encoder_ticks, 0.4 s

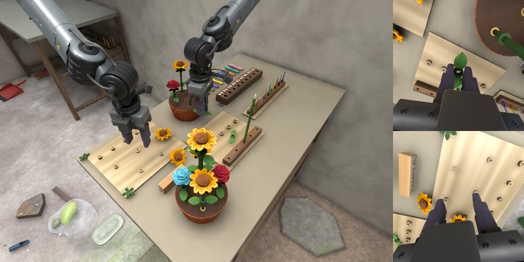R joints -12 23 -31 88 -27 -63 93, 247 -183 120, 0 0 -100, -54 -84 0, 48. L joints -3 20 -68 85 -2 -66 -63, 167 52 109, 6 3 -100, -72 69 -2, 17. Torso joints 782. Base. Camera 723 -150 601, -67 22 -71, 32 95 -2
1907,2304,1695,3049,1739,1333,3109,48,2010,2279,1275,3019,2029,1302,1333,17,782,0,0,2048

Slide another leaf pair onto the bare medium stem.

2046,2270,1732,2820,1700,1428,3055,48,1948,2295,1304,3129,2113,1233,1426,12,782,0,0,2048
